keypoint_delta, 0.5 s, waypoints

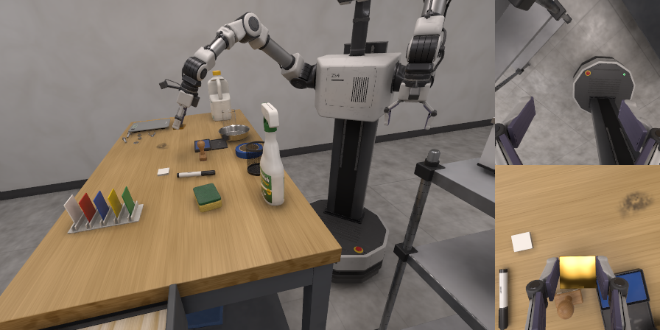R -294 280 954, -46 89 -2, -2 1 100, 44. L 478 280 752, 0 100 0, -83 0 55, 96. Camera 1339, -3 45 89, 100 7 0

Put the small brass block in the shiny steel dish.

R656500604492503572532501527 L500500500500500499500501499
